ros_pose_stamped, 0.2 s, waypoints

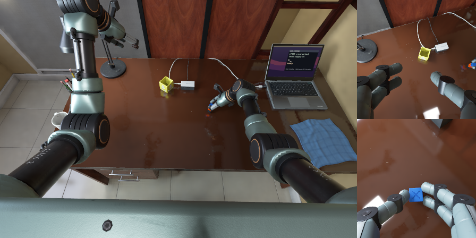R 657 -171 813, 29 37 -88, 78 -62 0, 17, tips 0 -18 146, 12 16 147, -12 16 147. L 688 200 1152, 50 -21 -84, -37 -93 0, 43, tips 0 30 145, 12 -29 147, -12 -30 147. Camera 123 1 1555, 51 1 -86, 2 -100 0
right_pose: {position: {x: 0.6573, y: -0.1708, z: 0.8131}, orientation: {x: -0.874, y: -0.421, z: -0.217, w: 0.107}}
right_gripper: {position: 0.0166}
right_thumb: {thumb_x: 0.0000, thumb_y: -0.0179, thumb_z: 0.1459}
right_index: {index_x: 0.0115, index_y: 0.0155, index_z: 0.1471}
right_middle: {middle_x: -0.0115, middle_y: 0.0160, middle_z: 0.1467}
left_pose: {position: {x: 0.6883, y: 0.1999, z: 1.1523}, orientation: {x: 0.942, y: -0.181, z: 0.279, w: 0.056}}
left_gripper: {position: 0.0430}
left_thumb: {thumb_x: 0.0000, thumb_y: 0.0304, thumb_z: 0.1453}
left_index: {index_x: 0.0115, index_y: -0.0293, index_z: 0.1470}
left_middle: {middle_x: -0.0115, middle_y: -0.0300, middle_z: 0.1468}

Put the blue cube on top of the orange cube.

right_pose: {position: {x: 0.6569, y: -0.1709, z: 0.8113}, orientation: {x: -0.874, y: -0.421, z: -0.217, w: 0.106}}
right_gripper: {position: 0.0018}
right_thumb: {thumb_x: 0.0000, thumb_y: -0.0138, thumb_z: 0.1447}
right_index: {index_x: 0.0115, index_y: 0.0117, index_z: 0.1460}
right_middle: {middle_x: -0.0115, middle_y: 0.0130, middle_z: 0.1459}
left_pose: {position: {x: 0.6883, y: 0.2002, z: 1.1521}, orientation: {x: 0.942, y: -0.181, z: 0.279, w: 0.056}}
left_thumb: {thumb_x: 0.0000, thumb_y: 0.0306, thumb_z: 0.1461}
left_index: {index_x: 0.0115, index_y: -0.0294, index_z: 0.1469}
left_middle: {middle_x: -0.0115, middle_y: -0.0297, middle_z: 0.1467}
